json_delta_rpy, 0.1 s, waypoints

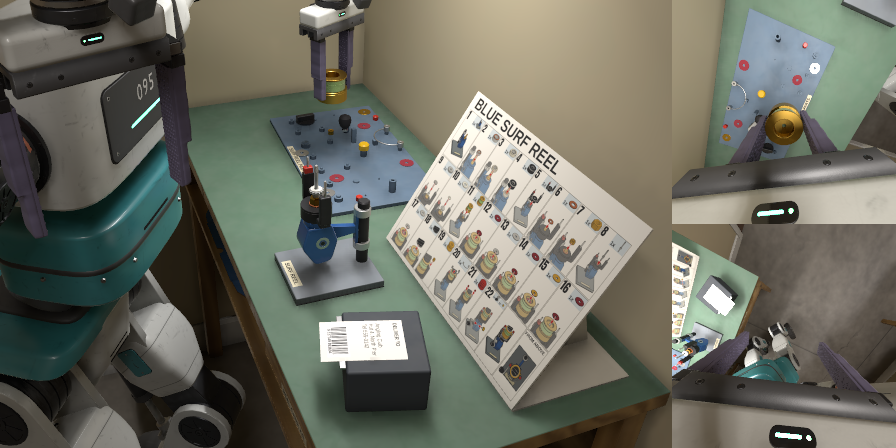R 243 -278 405, 0 0 -100, -63 -78 0, 128. L 282 513 173, 1 1 -100, -51 -86 -1, 59. Base. Camera 552 -786 757, -16 81 -56, 98 20 1

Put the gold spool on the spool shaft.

{"right": {"position": {"x": 0.2, "y": 0.6, "z": -0.2}, "rotation": {"roll": -0.1, "pitch": 0.1, "yaw": 0.2}}, "left": {"position": {"x": 8.3, "y": -49.7, "z": 15.0}, "rotation": {"roll": -0.8, "pitch": 0.4, "yaw": 0.0}, "grip": 0.38}}
